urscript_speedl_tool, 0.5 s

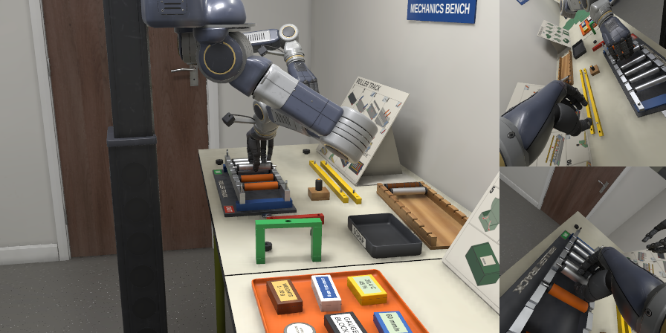R 7 428 1508, -3 99 16, -17 -16 97, 15, tips 16 31 124, 21 61 125, 4 60 125, -13 58 121, -28 58 109. L 146 308 1739, 0 100 0, -31 0 95, 26, tips 15 -26 125, 21 -67 126, 4 -67 125, -13 -68 122, -27 -69 109. Base. Camera 511, 0 28 96, 100 2 0

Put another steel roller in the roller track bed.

speedl(in_tool([-0.001, -0.004, 0.010, 0.00, 0.01, -0.06]), a=5) # right
rq_move(254) # right
set_thumb([-0.003, -0.002, 0.001]) # right
set_index([0.000, 0.000, 0.000]) # right
set_middle([0.000, 0.000, 0.000]) # right
set_ring([0.000, 0.000, 0.000]) # right
set_little([0.000, 0.000, 0.000]) # right
speedl(in_tool([0.000, 0.000, 0.000, 0.00, 0.00, 0.00]), a=5) # left
rq_move(187) # left
set_thumb([0.000, 0.000, 0.000]) # left
set_index([0.000, 0.000, 0.000]) # left
set_middle([0.000, 0.000, 0.000]) # left
set_ring([0.000, 0.000, 0.000]) # left
set_little([0.000, 0.000, 0.000]) # left
set_base([0.000, 0.000, 0.000])
